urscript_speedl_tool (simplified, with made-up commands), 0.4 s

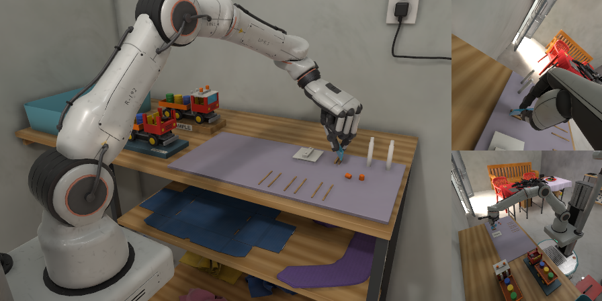R 308 403 936, 6 100 -4, 80 -7 -60, 0, tips 17 57 175, 28 72 178, 9 64 90, -14 60 80, -31 59 73. Base. Camera 465, -1 40 92, 100 3 0

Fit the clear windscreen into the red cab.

speedl(in_tool([-0.046, -0.129, -0.061, -0.02, -0.01, 0.08]), a=5)
rq_move(255)
set_thumb([0.004, 0.000, 0.000])
set_index([0.000, 0.000, 0.000])
set_middle([0.000, 0.000, 0.000])
set_ring([0.000, 0.000, 0.000])
set_little([0.000, 0.000, 0.000])
set_base([0.000, 0.000, 0.000])
